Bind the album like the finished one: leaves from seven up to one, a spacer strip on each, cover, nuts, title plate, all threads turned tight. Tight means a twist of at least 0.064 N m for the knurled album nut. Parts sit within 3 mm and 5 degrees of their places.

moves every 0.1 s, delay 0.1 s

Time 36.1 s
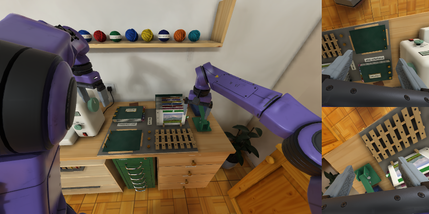C537 R544594356500600500405500531094e576547279 L430567347500600500405500530094e466513271 E518537

hold
R500497500 L500498500
R500491500e500492500 L500491500e500492500
R500482500e500483500 L500483500e500483500
R500473500e500475500 L500473500e499475500
R500468499e499471500 L500468499e499472499
R500467499e498470499 L500467499e499471499
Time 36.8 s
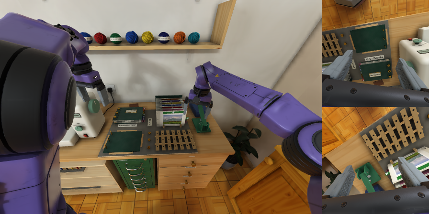C537 R544593356500600500405500531094e576547278 L430566347500600500405500530094e466513270 E518537

R500470500e499471500 L500470500e499472500
R500472500e499472500 L500471500e500472500
R500473500e500472500 L500472500e500472500
R500472500e500472500 L500472500e500472500
R500474500e501473500 L500474500e501472500
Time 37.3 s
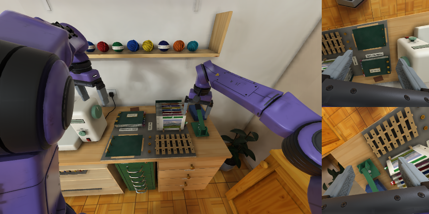C537 R544592356500600500405500531094e575547278 L430565347500600500405500530094e465512270 E518537

R500480500e503476501 L500480500e502474501
hold
hold
hold
hold
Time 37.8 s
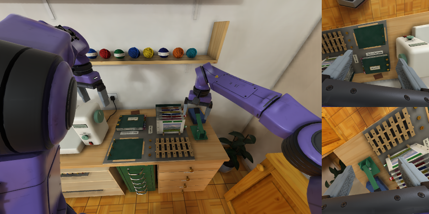C537 R544594356500600500405500531094e576548279 L430567347500600500405500530094e466513271 E518537

hold
L500499499
hold
R501502501501501499500
R503506502501503499500
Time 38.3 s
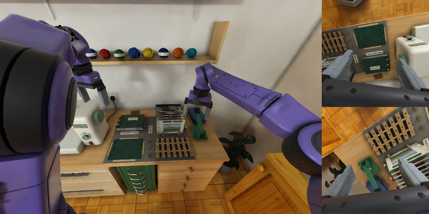C537 R544594356500600501405500531094e576547279 L430567347500600500405500530094e466513271 E518537

R505510503503506498500
R506514505504508497500
R507518507506511496500e512510501
R507522509508513496500e514514502
R507524510510515497500e518517502
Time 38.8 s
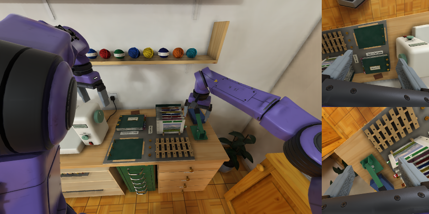C537 R546599358504600505408502540094e578549279 L430567347500600500405500530094e466513271 E518537

R507525512512517498500e519518501
R506525514515518499500e521520500
R503524515518519501500e523521498
R500521517521520504500e525523497
R496517518524522508500e526525496
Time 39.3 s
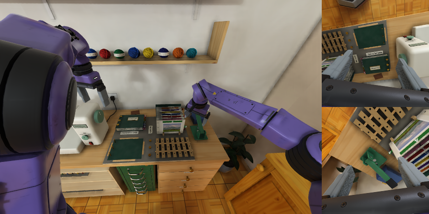C537 R548609363510597522420494560094e586556279 L430567347500600500405500530094e466513271 E518537

R493511520527522512500e527527494
R491503522531521515500e528529492
R489493524534519519500e528529490
R485484523536516524500e528529488
R480474519537513529500e527526486
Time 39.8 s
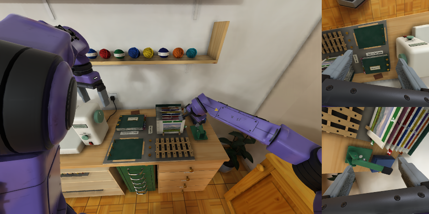C537 R545612372505582557444455570094e596567277 L430567347500600500405500530094e466513271 E518537

R478465513537507532500e529526482
R480457508538500534500e532525477
R482451498538491534500e535526472
R488451490537482523500e535521467 Le500500500
R498456483537474504500e534514464
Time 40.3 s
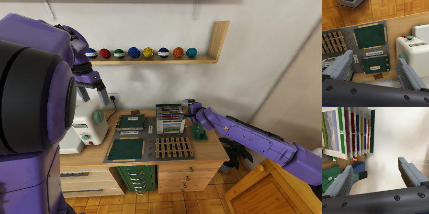C537 R538596376479540589478409535094e608576270 L430567346500600500405500530094e466513270 E518537

R506466478536471486500e531506464
R509478472535470474500e529500462
R509489466532471469500
R508499461529472468500
R508509457525473468500
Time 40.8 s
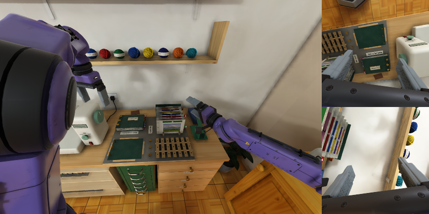C537 R539585366448506585455413479094e620580255 L430567347500600500405500530094e466513271 E518537

R508517455522474469500
R509523456519476471500
R509527457516478473500e513500472
R510528460513480476500e510501475
R510527464510482478500e509500478
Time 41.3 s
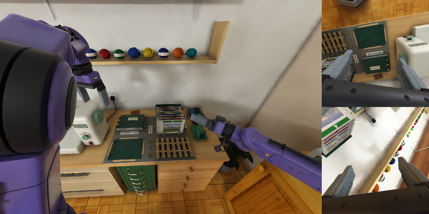C537 R542592348425510565440446440094e627579242 L430567347500600500405500530094e466513271 E518537

R510525469508485482500
R509521474506488485500
R508517480504491489500
R506512487502493492500
R504507493
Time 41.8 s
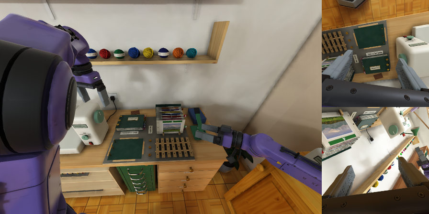C537 R546601337418522552443466425094e630579235 L430567347500600500405500530094e466513271 E518537

hold
hold
hold
hold
Le495498498
Le487494494
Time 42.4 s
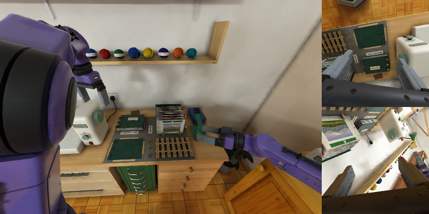C537 R546602336417525550444468424094e630579234 L430567347500600500405500530094e466513271 E518537

Le482492492
hold
hold
hold
R500500500
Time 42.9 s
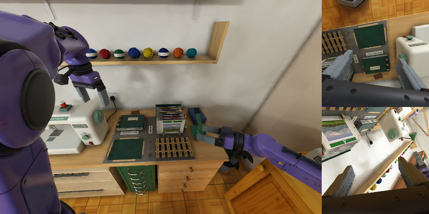C537 R547602336417525550444468424094e630579234 L430567347500600500405500530094e461511269 E518537

hold
hold
hold
B501500502
B503500510
B506500521
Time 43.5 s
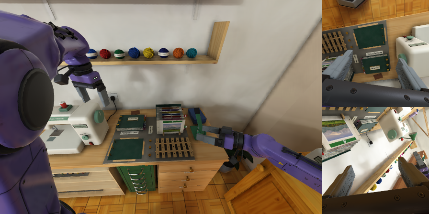C537 R546602336417525550444468424094e630579234 L430567347500600500405500530094e461511269 E518537

B509500534
R498501502 L498501501 B512501544
B515501554
R498500501 B518501561
L499500500 B520501568
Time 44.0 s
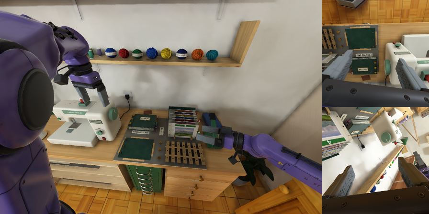C537 R546602336417525550444468424094e630579230 L430567346500600500405500530094e462511268 E518537

L499500500 B521501573
B522502577
R498500500 B522502578
B522502577
B521502574
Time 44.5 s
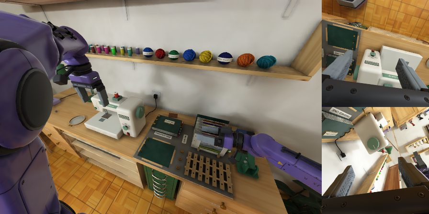C537 R546602336417525550444468424094e630579229 L430567346500600500405500530094e462511268 E518537

B520502571
B519501565
R500499499 B517501557
B514501549
R501499499 B511501540
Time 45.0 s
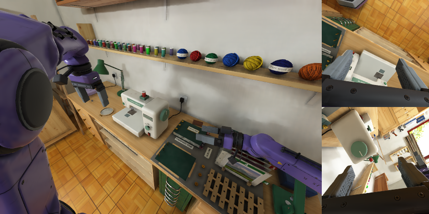C537 R546602336417525550444467424094e630579231 L430567346500600500405500530094e462511268 E518537

B508501529
L501499499 B505501517
R502500498 L502499500
hold
hold
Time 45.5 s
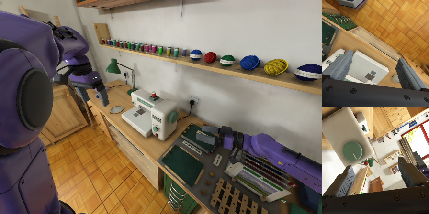C537 R546602336417525550444468424094e630579234 L430567347500600500405500530094e461511268 E518537

hold
hold
B500500500
E489504
E463513
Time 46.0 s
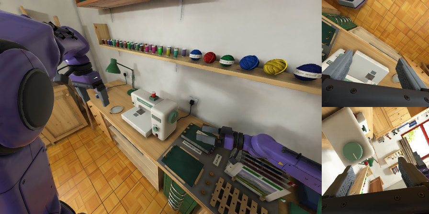C537 R546602336417525550444468424094e630579234 L430567346500600500405500530094e461511268 E518537

E430524
E398535
E377542
E371545
E382541
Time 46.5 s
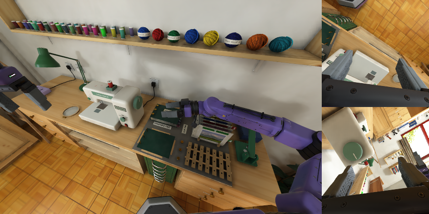C546 R495599347404525509483468407094e615576292 L386564306500600500401500486094e448508249 E492546

E408532
E443519
hold
hold
hold
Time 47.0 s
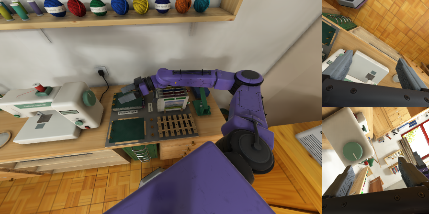C554 R451597338407525471520468408094e582573333 L366561258500600500414500449094e444505230 E469554

hold
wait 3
L500505501500500499500
L500518503498500496500e491501501
L502537505496501492500e480501502
L505560508494502488500e468503503
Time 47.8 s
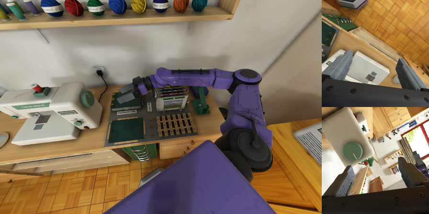C554 R450597338408525471521468408094e582573334 L365564258502600499414501448094e443505230 E469554

L511582510492503484500e457506505
L521600510491504480500e446512505
L536613509491505477500e436518505
L553619507492506475500e429525503
L571617506494508474500e425533499
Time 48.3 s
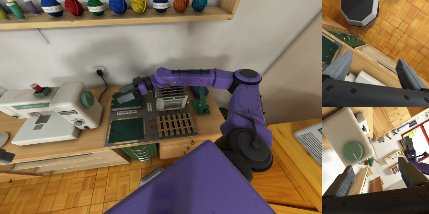C554 R450597338408525471521468408094e582573334 L373600262527595487414517451094e426508232 E469554

L586608505498509473500e424542495
L598594505502508474500e425549489
L605575507507507474500e429555483
L606554511512504476500e435559477
L600534516516501478500e443560471
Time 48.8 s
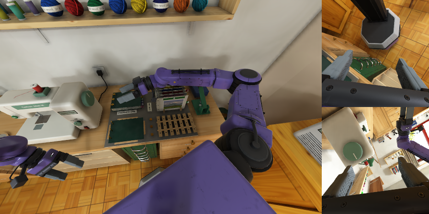C554 R450597338408525471521468408094e582573334 L409640264557580480421547461094e396525230 E469554

L589515521518497480500e452559466
L575500525520494483500e461556463
L559490526520492486500e470550462
L544484526518490488500e477543463
L530482523516490491500e484536466
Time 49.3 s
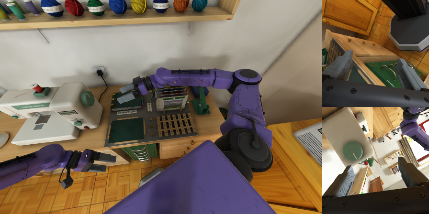C554 R450597338408525471521468408094e582573334 L441645272576565501437573473094e378547219 E469554

L519484519513491493500e490528474
L511488513509494496500e494519481
L506493508
L503496504502498499500
hold
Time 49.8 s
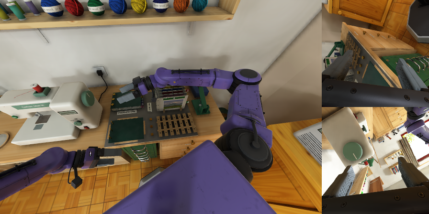C554 R450597338408525471521468408094e582573334 L448640279579558517445581478094e373558209 E469554

hold
hold
R507503503501500497460 L502499502503498497460
R516506507503499493460 L504499504505496495460
R529511512506498487460 L508498508509493491460
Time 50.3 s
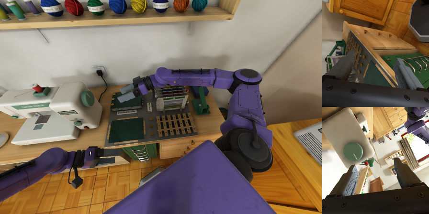C554 R451597338408526471520468408062e582573334 L448639279580557519447582479068e373558208 E469554

R540514517508498481462 L510497511512491487482
R547517520509498478500 L511496513514489485500
R551518522510498476500 L511495514515488484500
R553519523510497475500 L510495514516487484500
R554519524510497475500 L510495514516487484500
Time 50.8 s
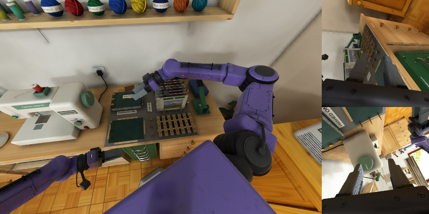C554 R467603345419551473516474405041e589567329 L452638284585537537465593488036e371571202 E469554

R554518524510497475500 L509495514516486484500
R554518524510497475500 L509495514516486484500
R555518523510497475500 L508495514516486484500
R555517524510497475500 L508494513516487483500
R555517524510497475500e505500496 L508494513516487483500
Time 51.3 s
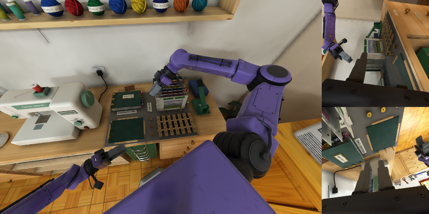C554 R489610354441578479512482402016e594564326 L456636289582508557487599504036e373586197 E469554

R555516524510497475500 L508494513516486483500
R556516525510498475500 L508494513516486484500
R556516525510498475500 L507495512516486484500
R556515524510497475500 L507495512516486484500
R555514524510497475500 L507495511516487483500
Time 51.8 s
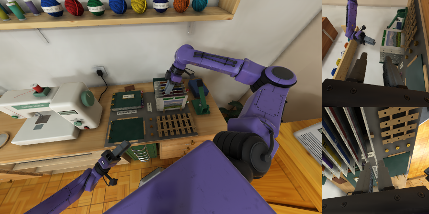C554 R511616364471595489511492401016e596564323 L460633294569477568507596526036e377602199 E469554

R551513522510497477500 L507494511516487483500
R544510520508498480500 L507495511516487483500
R531507513506498486500 L507495510516487484500
R518504508503499491500 L507496509516487484500
L506496509515487484500
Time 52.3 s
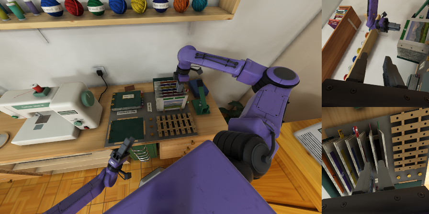C554 R528621372497600499513500401016e597564322 L462631299548448570521585549036e387618204 E469554

L506496508514488485500
L504497506511490488500
L503498504507493492500
L501499502504496495500
hold
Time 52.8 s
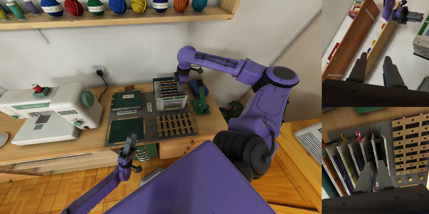C554 R529621372500600500513500401016e597564323 L464630301527430565527571565036e400631209 E469554

hold
L500500500
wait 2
R501506499
R501513499
R501523498
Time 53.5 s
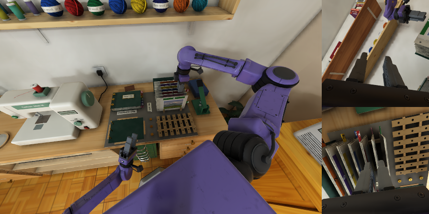C554 R529621372500600500513500401016e597564323 L464630301526429565527570566036e400632209 E469554

R501528499
R501527499
R501521499
R500512499
R500506499
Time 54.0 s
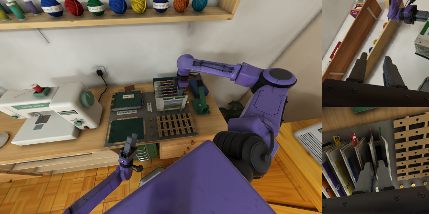C554 R530631372500600500513500401016e597565323 L464630301526429565527570566036e400632209 E469554

hold
hold
hold
R500500500500500500484
hold
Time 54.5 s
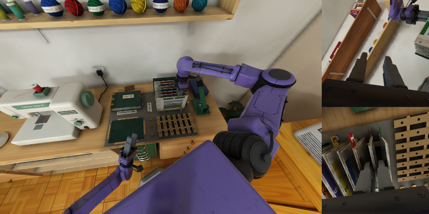C554 R530632371500600500513500401016e597566323 L464630301526429565527570566036e400632209 E469554

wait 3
R500500500500500500500
hold
hold
R500493500 L500498499
R499485499 L501497498500501500500
R498470499
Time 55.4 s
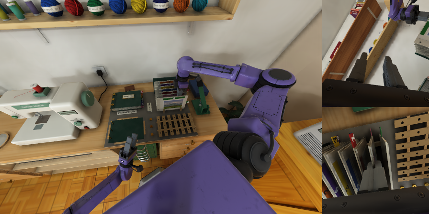C554 R530632372500600500513500401004e597566323 L464630301526429565527570566036e400632209 E469554

R495457499 L500498498
R491444498e495488502
R487435498e491483504
R484430498e487479506
R483429498
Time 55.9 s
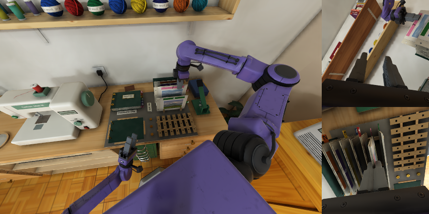C554 R527612371500600500513500401004e596562323 L465629301527429565528570565036e400631209 E469554

R481431496499500500500
R479437492498501500500
R473456484493504501500
R466477475488508502500
R460498467483511502500
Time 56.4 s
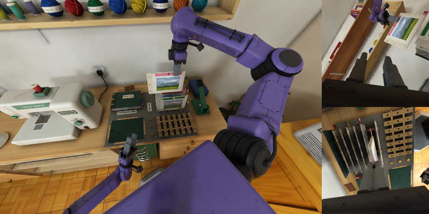C554 R518589368500600496511496401004e589551325 L465629301527429565528570565036e400631209 E469554

R455509462480513503500
R453515459479513503500e476496511
R452517458478514503500
R452517458478514503500
R452517458478514503500
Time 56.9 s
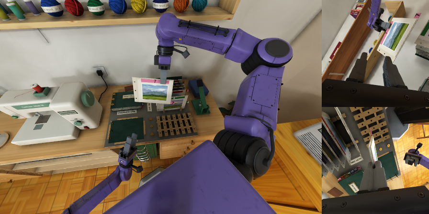C554 R500592353493595470494470405004e579546329 L465629301527429565528570565036e400631209 E469554

R452517458478514504500
R451517458478514504500e479510512
R451516459477514504500e479513512
R452516460478514503500e479515512
R458514465480513503500 L501499501
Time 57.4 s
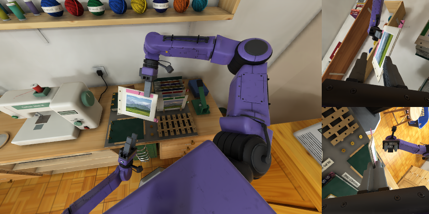C554 R481599337482582446479443421004e569547333 L465629301527429565528570565036e400631209 E469554

R466511471484511503500 L502496503
R478507482490507502500 L505489510
L507482516
L508478519
L507480519
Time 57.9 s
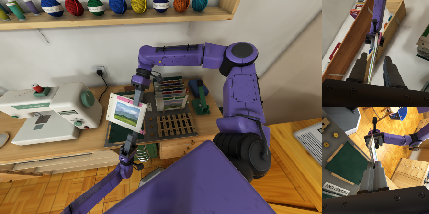C554 R470602328473571435473430434004e564551336 L466626304527429565528570565036e400631210 E469554

L505486513
hold
hold
hold
hold
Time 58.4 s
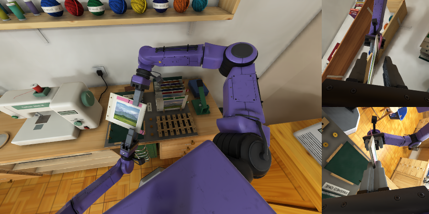C554 R470603328473571435473430434004e564551336 L468621308527429565528570565036e400631214 E469554

L501500500500500500464
hold
hold
hold
hold
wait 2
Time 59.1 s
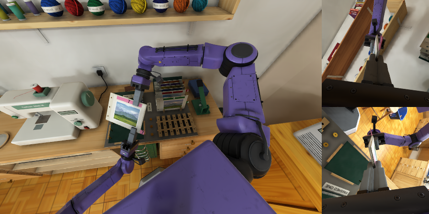C554 R470603328473571435473430434004e564551336 L468621308527429565528570565004e401631214 E469554

hold
hold
hold
R500500499500500500526
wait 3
R501497502
R503493507 L499500499
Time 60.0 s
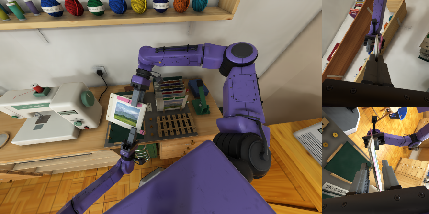C554 R470603327473571435473430434030e564551336 L468622308527429565528570565004e401631214 E469554

R505487513500501500500 L499503497499499500500
R509482518501502499500 L498507496498498501500
R511485518503506497500 L499511497494496501500
R513493515505510493500 L500513501489493501500
R514503510507515490500 L502515505483491500500
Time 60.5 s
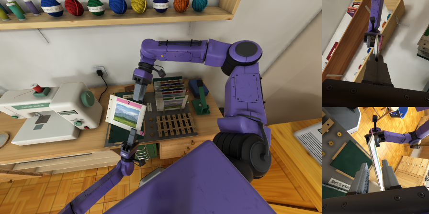C554 R473598333472573437469431434030e565550335 L467624307526432568526573563004e400631212 E469554

R514510506509518488500 L504515508480489500500
R515514504510519487497 L504516510478488501500
R515517503510520487500 L505516510478487501500
R516522502510520487500e516494491 L504517510478487501500
R516529499510520487500e514496493 L504517509478487501500
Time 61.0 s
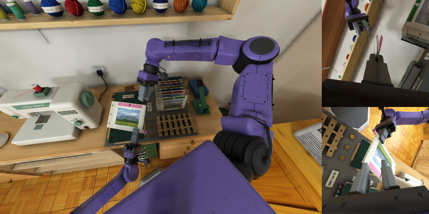C554 R479602336471584454443446438027e572546332 L469630311513454588517588544004e403634206 E469554

R517535497510520487500e512497494 L504517508478488501500
R517540495510519487500e508495494 L504517508478488501500
R518542494510519487500e504494495 L504517508478488501500
R518543494511520487500e500492496 L504517507478487501500
R518543494511520486500e495491498 L504519506481489501500
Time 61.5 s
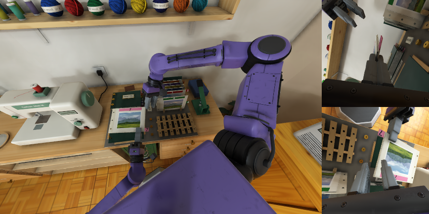C554 R485617334478594473419467451027e576544329 L470637315497482598510598518004e412639201 E469554

R518543494511520487500e488487498 L503522504485492501500
R519543494510519487500e482485499 L502523502490495501500
R519542494510520487500e476483499 L500521501
R518543493509519487500e470485502 L500516500
R517545494509517488500e464489504 L500510500
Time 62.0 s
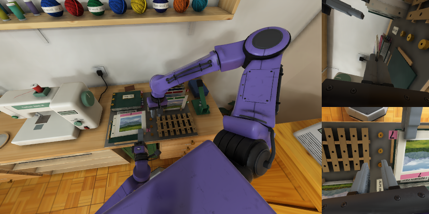C554 R493634332491599492404489473027e572539329 L471645316487499599508600502004e421642199 E469554

R513547495507513491500e463497507
R509549496505508495500e466507511
R504542498e473512511
R502530499501502499500e482511509
R501517500
